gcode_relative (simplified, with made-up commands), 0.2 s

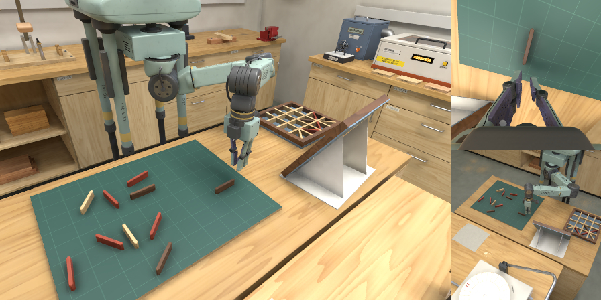R 663 8 80, 0 1 -100, -96 -29 0, 15. Base. Camera 1146 -441 548, -65 53 -55, 61 79 4

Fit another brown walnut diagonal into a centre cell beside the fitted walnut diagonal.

G91 G1 X7.2 Y-30.7 Z-2.5 A-0.3 B-0.2 C-7.6 S15.4
